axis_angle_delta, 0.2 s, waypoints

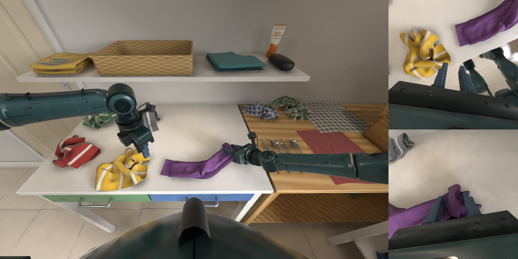R 545 -174 838, 71 46 -53, 51 -86 -6, 44. L 411 179 985, 0 0 -100, -63 -78 -1, 26. Base. Head 0 43. Camera 112 0 1370, 73 0 -68, 0 -100 0

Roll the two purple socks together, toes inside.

right position: -0.3 0.5 -0.3; rotation: -0.12 0.96 -0.27 0.4; gripper: 3.7
left position: 0.0 0.0 0.0
base: 0.1 0.1 0.0
head: 0.1 -0.2
